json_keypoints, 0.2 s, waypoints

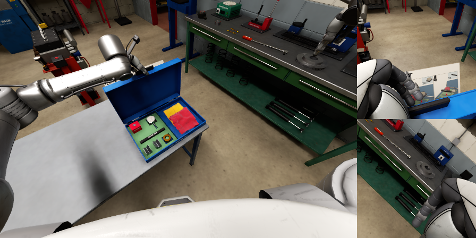R 545 -582 1331, -1 0 -100, 64 -77 -1, 11, tips 15 31 134, 17 70 136, 7 47 80, -11 43 71. L 753 82 1165, 15 -53 -83, -87 -48 15, 42, tips 14 -22 134, 25 -80 135, 7 -80 136, -11 -43 70. Base. Head -8 54. Camera 128 -12 1579, 58 -8 -81, -14 -99 0
{"right": {"points": [545.9, -582.5, 1451.3, 535.1, -570.3, 1331.4, 555.1, -594.2, 1331.2], "thumb": [15.4, 31.4, 133.9], "index": [16.6, 70.3, 135.5], "middle": [7.0, 47.1, 80.0], "ring": [-10.7, 43.2, 71.2]}, "left": {"points": [735.4, 145.6, 1265.3, 726.6, 67.0, 1169.9, 780.4, 96.6, 1160.7], "thumb": [13.8, -21.8, 134.4], "index": [25.5, -79.9, 135.0], "middle": [6.6, -80.4, 135.6], "ring": [-10.5, -43.2, 69.8]}, "base": [0.0, 0.0, 0.000], "head": [-0.136, 0.941]}

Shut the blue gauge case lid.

{"right": {"points": [546.5, -582.2, 1451.2, 535.7, -570.1, 1331.2, 555.6, -593.8, 1331.1], "thumb": [15.8, 31.4, 134.0], "index": [16.4, 70.0, 135.5], "middle": [6.9, 46.5, 79.6], "ring": [-10.7, 43.2, 71.3]}, "left": {"points": [686.4, 118.1, 1256.0, 684.9, 43.0, 1157.6, 738.9, 72.6, 1153.5], "thumb": [13.5, -21.5, 134.5], "index": [25.4, -79.9, 135.5], "middle": [6.6, -79.9, 135.6], "ring": [-11.0, -43.5, 71.4]}, "head": [-0.138, 0.939]}
